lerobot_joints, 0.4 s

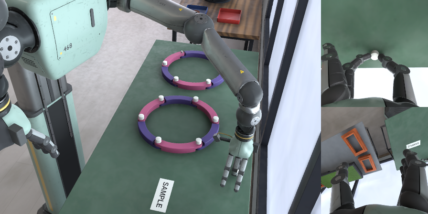R joints 2 136 4 110 -75 44 27, 398 -468 439, 0 0 -100, 0 100 0, 126, tips 0 -75 145, 23 74 147, 0 74 147, -23 74 147. L joints 79 10 -108 43 -65 10 44, 659 129 22, 1 -8 -100, -13 99 -8, 15, tips 0 17 144, 23 -95 136, 0 -15 146, -23 -99 132. Torso joints 814. Base. Camera 849 -692 934, -41 67 -62, 85 52 1
{"right_j1.pos": 1.5, "right_j2.pos": 135.6, "right_j3.pos": 3.5, "right_j4.pos": 110.1, "right_j5.pos": -75.3, "right_j6.pos": 44.0, "right_j7.pos": 26.9, "right_grip.pos": 100, "right_thumb_x.pos": 0.0, "right_thumb_y.pos": -75.3, "right_thumb_z.pos": 145.1, "right_index_x.pos": 23.0, "right_index_y.pos": 73.6, "right_index_z.pos": 146.7, "right_middle_x.pos": 0.0, "right_middle_y.pos": 73.6, "right_middle_z.pos": 146.7, "right_ring_x.pos": -23.0, "right_ring_y.pos": 73.6, "right_ring_z.pos": 146.7, "left_j1.pos": 78.9, "left_j2.pos": 9.6, "left_j3.pos": -107.7, "left_j4.pos": 43.0, "left_j5.pos": -65.3, "left_j6.pos": 9.6, "left_j7.pos": 44.4, "left_grip.pos": 12, "left_thumb_x.pos": 0.0, "left_thumb_y.pos": 17.3, "left_thumb_z.pos": 144.5, "left_index_x.pos": 23.0, "left_index_y.pos": -95.0, "left_index_z.pos": 135.7, "left_middle_x.pos": 0.0, "left_middle_y.pos": -15.4, "left_middle_z.pos": 145.8, "left_ring_x.pos": -23.0, "left_ring_y.pos": -99.0, "left_ring_z.pos": 131.8, "t1.pos": 813.7, "forward.pos": 0.0, "left.pos": 0.0, "turn_left.pos": 0.0}

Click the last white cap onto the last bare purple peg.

{"right_j1.pos": 1.6, "right_j2.pos": 135.6, "right_j3.pos": 3.5, "right_j4.pos": 110.2, "right_j5.pos": -75.4, "right_j6.pos": 44.0, "right_j7.pos": 27.0, "right_grip.pos": 100, "right_thumb_x.pos": 0.0, "right_thumb_y.pos": -75.3, "right_thumb_z.pos": 145.1, "right_index_x.pos": 23.0, "right_index_y.pos": 73.6, "right_index_z.pos": 146.8, "right_middle_x.pos": 0.0, "right_middle_y.pos": 73.6, "right_middle_z.pos": 146.8, "right_ring_x.pos": -23.0, "right_ring_y.pos": 73.6, "right_ring_z.pos": 146.8, "left_j1.pos": 82.5, "left_j2.pos": 14.2, "left_j3.pos": -104.7, "left_j4.pos": 51.8, "left_j5.pos": -69.1, "left_j6.pos": 7.3, "left_j7.pos": 47.5, "left_grip.pos": 0, "left_thumb_x.pos": 0.0, "left_thumb_y.pos": 5.9, "left_thumb_z.pos": 140.5, "left_index_x.pos": 23.0, "left_index_y.pos": -90.0, "left_index_z.pos": 139.4, "left_middle_x.pos": 0.0, "left_middle_y.pos": 0.8, "left_middle_z.pos": 139.5, "left_ring_x.pos": -23.0, "left_ring_y.pos": -88.8, "left_ring_z.pos": 139.0, "t1.pos": 813.8, "forward.pos": -0.1, "left.pos": 0.1, "turn_left.pos": 0.0}
